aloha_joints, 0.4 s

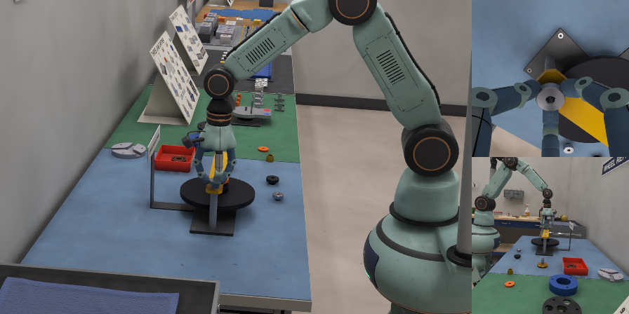R joints 5 22 105 1 46 72, 471 -44 999, 1 0 -100, 22 -98 0, 24, tips 0 -20 146, 17 10 146, -17 10 146. Torso joints 301. Base. Camera 350 1487 1648, 5 -93 -36, -100 -7 6
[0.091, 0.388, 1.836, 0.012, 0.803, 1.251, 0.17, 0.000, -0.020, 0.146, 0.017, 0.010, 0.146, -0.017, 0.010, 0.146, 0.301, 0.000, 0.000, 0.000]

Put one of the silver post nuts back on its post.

[0.088, 0.390, 1.837, 0.009, 0.801, 2.131, 0.06, 0.000, -0.009, 0.140, 0.002, 0.002, 0.138, -0.003, 0.000, 0.138, 0.301, 0.000, 0.000, 0.000]
